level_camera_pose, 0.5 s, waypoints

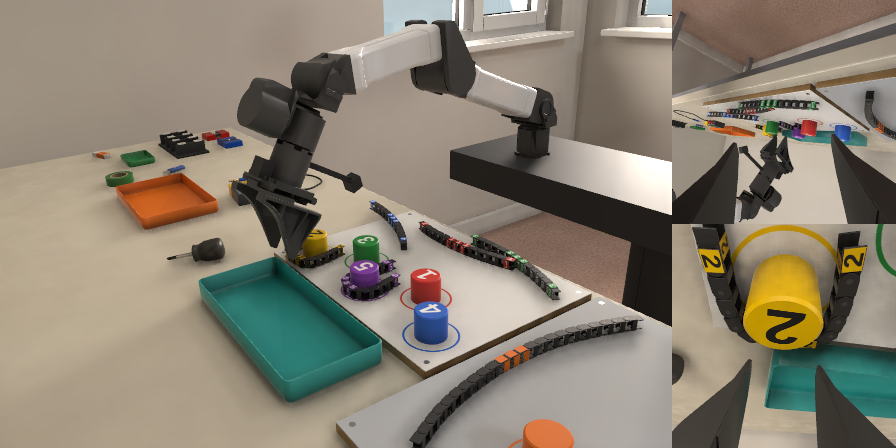R -99 358 780, -41 86 -30, 57 -1 -82, 52. L 442 285 653, -77 59 24, -11 25 -96, 75. Camera 392, -2 39 92, 100 6 0
R475589445459586470557499418052 L610571413423559524489525404075

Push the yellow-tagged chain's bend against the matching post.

R477593447459586470557499418052
